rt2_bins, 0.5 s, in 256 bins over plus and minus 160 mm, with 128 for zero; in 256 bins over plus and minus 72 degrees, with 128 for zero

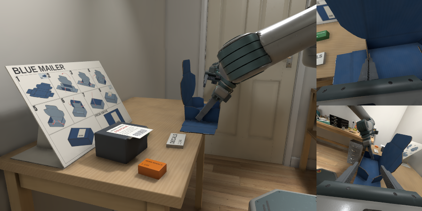R 508 -148 882, 0 96 -29, 98 5 17, 85. L 546 125 782, 58 0 -82, 0 -100 0, 2. Base. Camera 440 1036 1055, 30 -92 -24, -95 -31 0

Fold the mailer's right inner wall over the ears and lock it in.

0 72 73 83 93 76 151 85 128 127 118 128 128 128 255 128 128 128
